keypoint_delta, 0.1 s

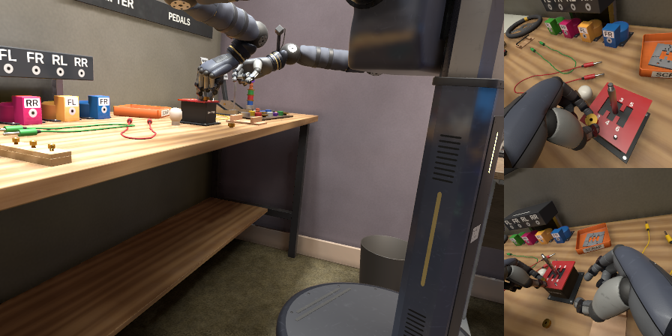R -35 -12 1231, -33 57 -75, -92 -1 40, 17, tips 15 24 125, 15 69 126, 6 43 74, -10 41 66, -21 39 59. L -131 44 1089, -18 94 29, 85 0 53, 4, tips 16 -33 124, 16 -61 125, 6 -44 66, -10 -41 58, -22 -40 53. Base. Camera 882, 1 22 97, 100 -7 0

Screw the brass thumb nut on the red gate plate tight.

R500500500504501497496501501t500500500i500500500m500500500r500500500l500500500 L493500496510500500515500511t504465483i507535481m500500498r500500500l500499499 B500500500
